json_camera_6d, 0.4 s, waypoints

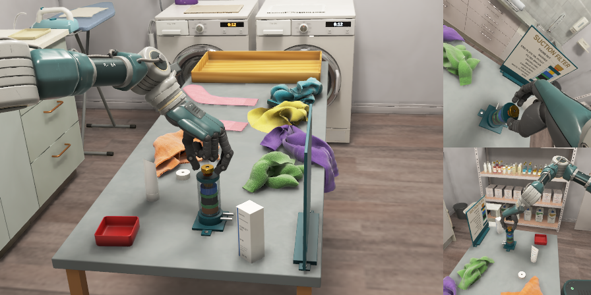R -29 34 1137, 5 91 41, 96 7 -27, 32, tips 15 23 125, 24 70 125, 7 71 126, -10 40 66, -21 39 59. Base. Camera 629, -5 -91 -41
{"arm": {"position": [-0.029, 0.034, 1.137], "rotation": [0.276, -0.404, 0.872, 0.960, 0.069, -0.271], "gripper": 0.032, "thumb": [0.015, 0.023, 0.125], "index": [0.024, 0.070, 0.125], "middle": [0.007, 0.071, 0.126], "ring": [-0.010, 0.040, 0.066], "little": [-0.021, 0.039, 0.059]}, "base": [0.000, 0.000, 0.000]}

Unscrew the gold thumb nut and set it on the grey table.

{"arm": {"position": [-0.028, 0.035, 1.138], "rotation": [0.920, -0.193, 0.342, 0.390, 0.359, -0.848], "gripper": 0.032, "thumb": [0.015, 0.023, 0.125], "index": [0.023, 0.070, 0.126], "middle": [0.007, 0.071, 0.126], "ring": [-0.010, 0.040, 0.066], "little": [-0.021, 0.039, 0.059]}, "base": [0.000, 0.000, 0.000]}
